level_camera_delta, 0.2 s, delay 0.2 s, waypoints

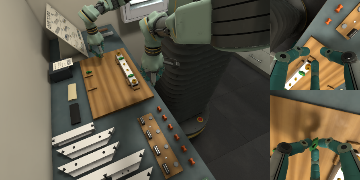R -266 535 752, -1 100 0, 100 1 6, 15, tips 0 -15 146, 13 8 146, -13 8 146. L 39 463 437, 0 100 0, 1 0 -100, 26, tips 0 21 147, 18 -11 147, -18 -11 146. Base. Camera 1368, -6 77 64, 100 8 0

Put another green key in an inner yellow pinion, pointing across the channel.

R599480446500591499485t500504499i496497498m504497498 L500501500500500500499t500500500i499501500m501501500 B500500500
